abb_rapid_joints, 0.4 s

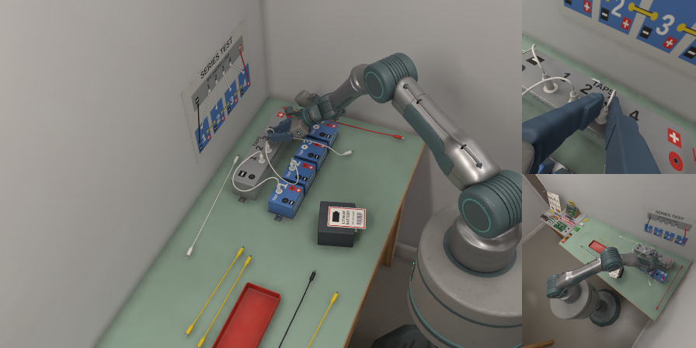R joints 27 71 73 97 39 46, 796 -210 106, 74 33 -59, 41 -91 0, 10. Torso joints 313. Camera -12 893 1447, 41 -52 -75, -83 -56 -7
MoveAbsJ [26.6,70.8,73.4,96.9,39.1,45.6], vmax, fine, tool0;
g_MoveTo 10.1;
Set_torso [312.7];

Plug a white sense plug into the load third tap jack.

MoveAbsJ [26.6,70.5,73.8,97.2,39.0,45.2], vmax, fine, tool0;
g_MoveTo 22.2;
